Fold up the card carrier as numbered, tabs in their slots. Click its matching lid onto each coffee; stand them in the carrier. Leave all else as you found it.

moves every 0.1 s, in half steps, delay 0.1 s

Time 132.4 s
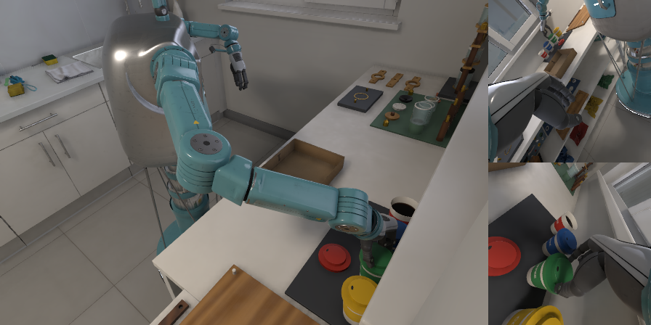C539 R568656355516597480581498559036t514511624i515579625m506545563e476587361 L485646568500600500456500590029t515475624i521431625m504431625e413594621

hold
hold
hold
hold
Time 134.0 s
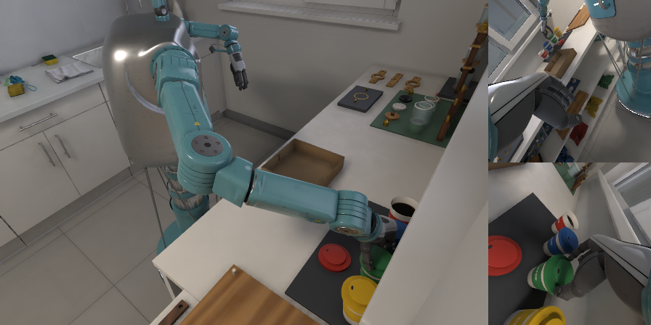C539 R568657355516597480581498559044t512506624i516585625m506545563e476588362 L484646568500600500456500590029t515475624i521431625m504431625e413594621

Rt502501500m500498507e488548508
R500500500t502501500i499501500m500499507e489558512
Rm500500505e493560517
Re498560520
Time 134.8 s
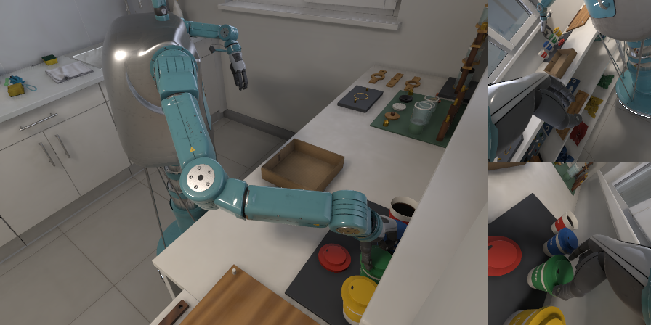C539 R568657355516597480581498559043t514507624i515586625m506543574e474608368 L485646568500600500456500590029t515475624i521431625m504431625e413594621

hold
R500488500t501499500i500501500
R495478503500502500500t501498500i500503500
R473482525500508500500
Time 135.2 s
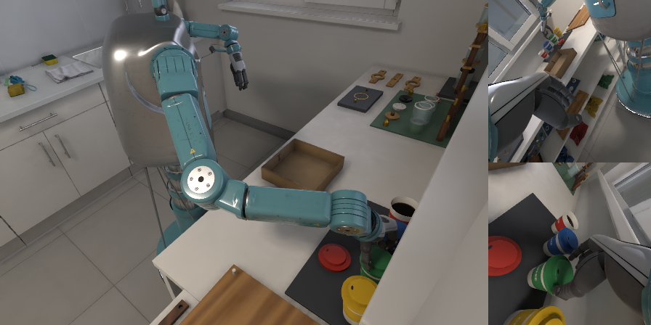C539 R568656355516597480581498559043t515507624i515586625m506543574e474608368 L485646568500600500456500590029t515475624i521431625m504431625e413594621

R446494549500514500500e428524494
R431500560500516500500
R431502560500518500500
R443522552500516500500
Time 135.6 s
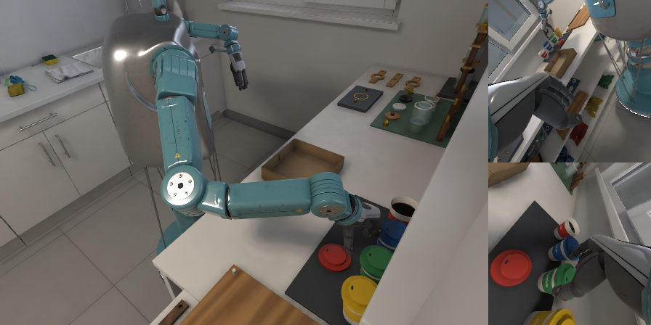C539 R558654363515596478586499552046t515505624i515589625m506543574e462612367 L484646568500600500456500590029t515475624i521431625m504431625e413594621

R456544540502512500500
R475568522
R492578509
R500554502
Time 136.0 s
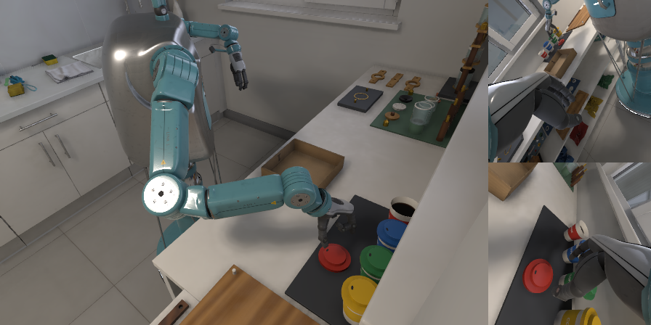C539 R549662371513597477590498544046t515505624i515589625m506543574e451619371 L484646568500600500456500590029t515475624i521431625m504431625e413594621

R500520500
R500504500
hold
hold
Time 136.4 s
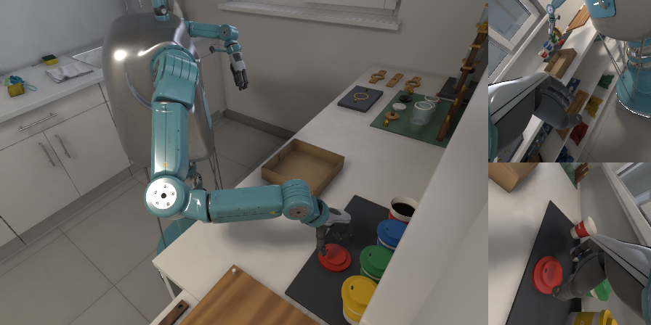C539 R549669371513597478590498544046t515505624i515589625m506543574e451621372 L484646568500600500456500590029t515475624i521431625m504431625e413594621

R500526500
R500548500
R498548500
R500530500
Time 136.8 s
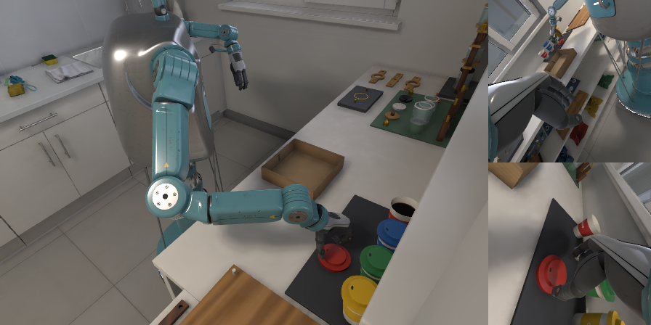C539 R549675372513597478590498544046t515505624i515589625m506543574e451622373 L484646568500600500456500590029t515475624i521431625m504431625e413594621

R500516500
hold
hold
Rt500504500i500497500
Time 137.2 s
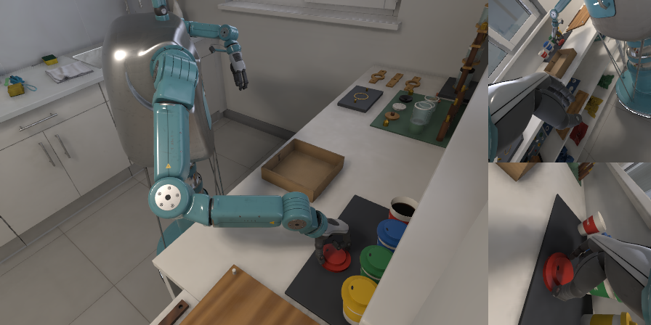C539 R549679371513597478590498544046t515505624i515589625m506543574e451624374 L484646568500600500456500590029t515475624i521431625m504431625e413594621

Rt500509500i500492500
Rt500502500i500497500
Rt500505500i501496500m500500499
Rt500507500i501494500m500500497
Rt500508500i500493500
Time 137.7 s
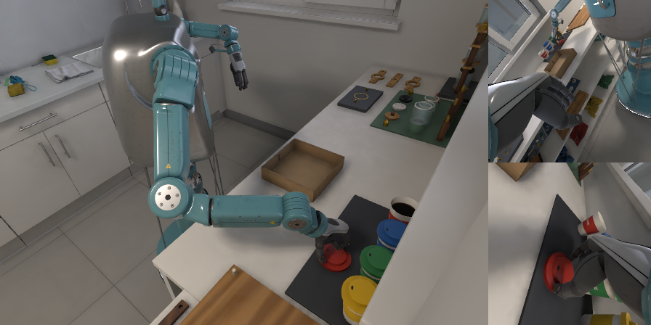C539 R549679371513597478590498544039t515510624i515584625m506543574e451624374 L484646568500600500456500590029t515475624i521431625m504431625e413594621

Ri500494500m500500497
Rt500508499i500492499m500500497
Rt501510499i501491499m500500497
Rt501511499i501489499m500500497
Rt501511499i501489499m500500497
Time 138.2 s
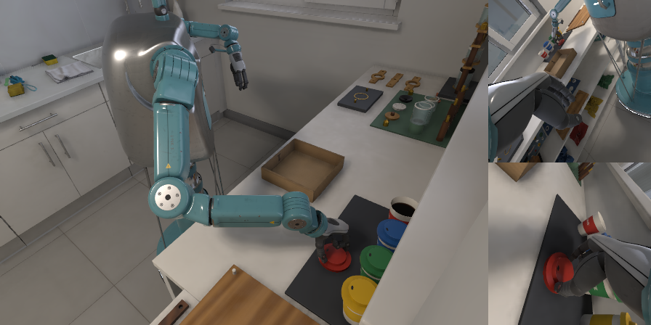C539 R549679371513597478590498544034t515513624i515582625m506543569e451624374 L484646568500600500456500590029t515475624i521431625m504431625e413594621

hold
Rm500500497
hold
hold
Rm500501498
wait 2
R507458507
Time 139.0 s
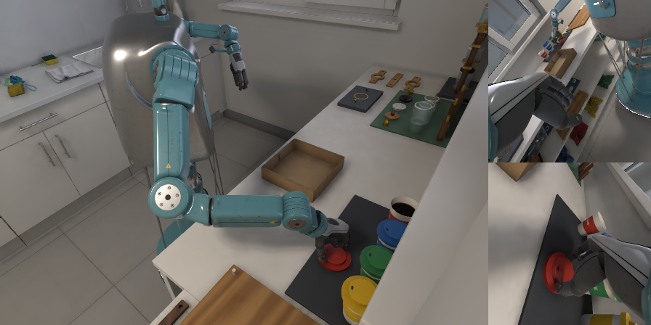C539 R549679371513597478590498544035t515513624i515581625m506544563e451624374 L484646568500600500456500590029t515475624i521431625m504431625e413594621

R517418520500498500500
R538420546500494500500
R556448570500492500500
R568464582500490500500
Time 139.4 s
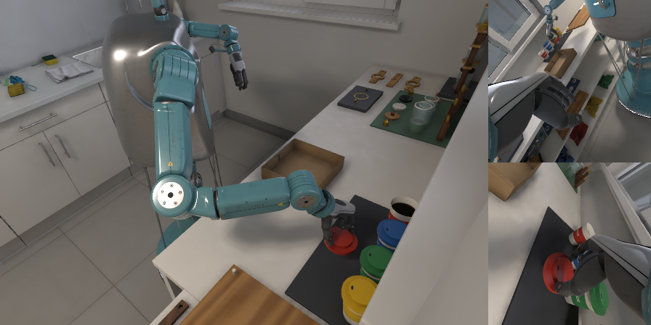C539 R554666378513597478589499546035t515513624i515581625m506544563e455620372 L484646568500600500456500590029t515475624i521431625m504431625e413594621

R569468585500488500500
R569468585500488500500
R569468585500488500500e584504530
R572468583500490498500e585508543
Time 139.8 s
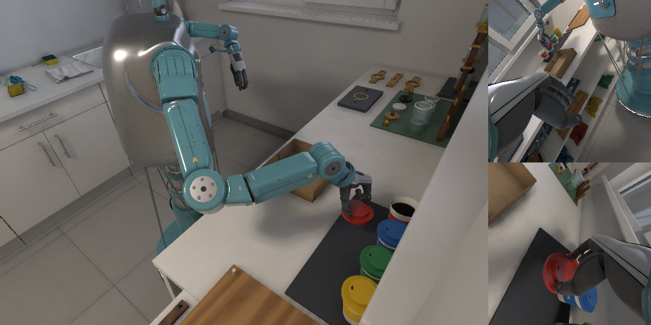C539 R569659396514597478585499553035t515513624i515581625m506544563e471619374 L484646568500600500456500590029t515475624i521431625m504431625e413594621

R576472572500490498500e584506549
R584482520502492498500
R590494468
R592500436
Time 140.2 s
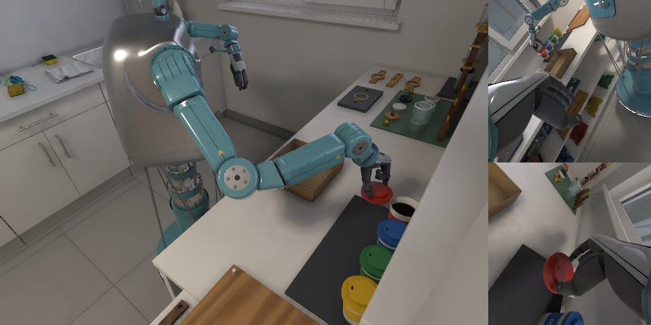C539 R583654406516597479581499558035t515513624i515581625m506544563e489619383 L484646568500600500456500590029t515475624i521431625m504431625e413594621

R586504433
R553502457
R520500483
hold
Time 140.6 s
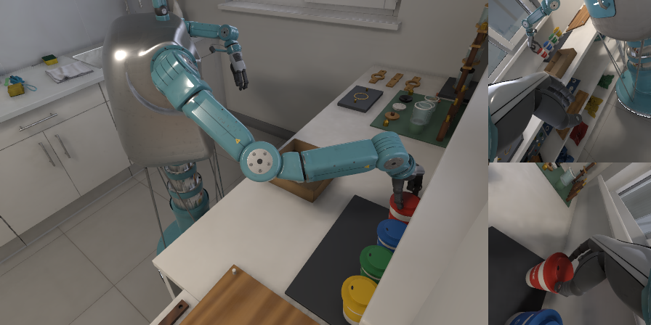C539 R600655395516597480581499559035t515513624i515581625m506544563e503613390 L485646568500600500456500590029t515475624i521431625m504431625e413594621

R498502498498500500500
hold
R500500500
hold
R498500500
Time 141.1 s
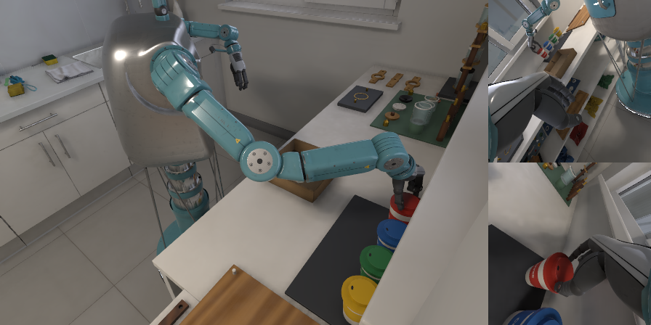C539 R600655394516597480581499559035t515513624i515581625m506544563e503613390 L485646568500600500456500590029t515475624i521431625m504431625e413594621

R498508500
R498518500
R498524500
R498524500
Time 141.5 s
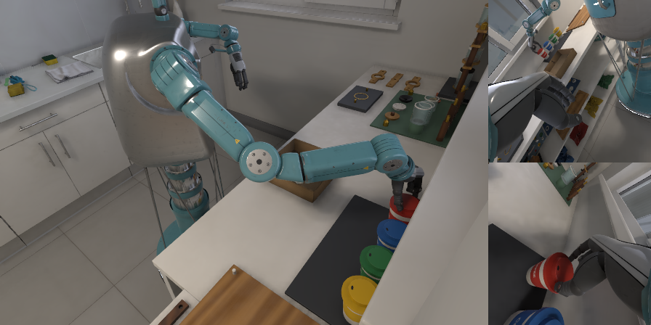C539 R599656394516597480581499559035t515513624i515581625m506544563e503614390 L484646568500600500456500590029t515475624i521431625m504431625e413594621

R498530500
R498540500
R498542500
R498542498
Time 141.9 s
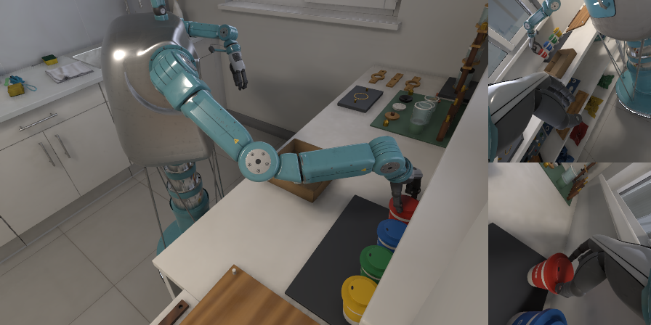C539 R599657395517596479581498559035t512512624i515581625m506544563e503614391 L484646568500600500456500590029t515475624i521431625m504431625e413594621

hold
R497542495
hold
R497538495
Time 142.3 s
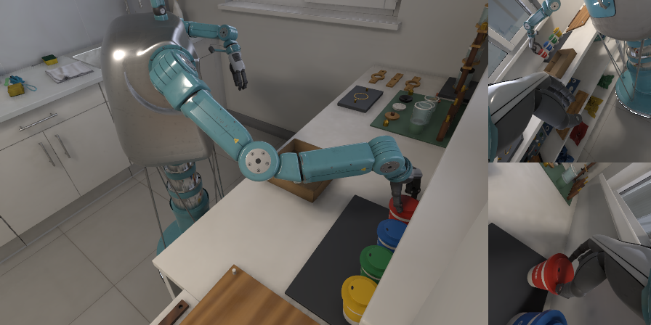C539 R599658395517596479581498558035t512512624i515580625m506544563e503614391 L484646569500600500456500590029t515475624i521431625m504431625e413594621

R499520494
R499502494
R499492496
R498488498
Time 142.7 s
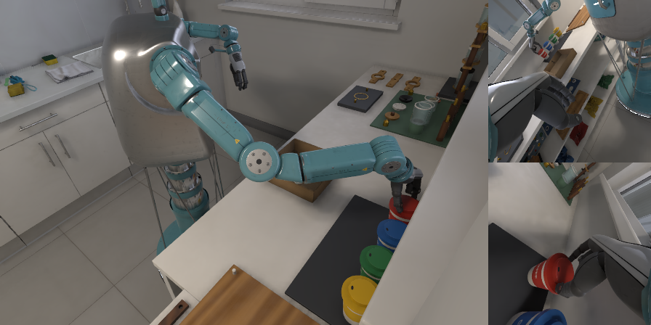C539 R599657395516597479581499559035t513513624i515581625m506544563e503614391 L484646568500600500456500590029t515475624i521431625m504431625e413594621

R500488500
Rt499511499m500501500
hold
hold
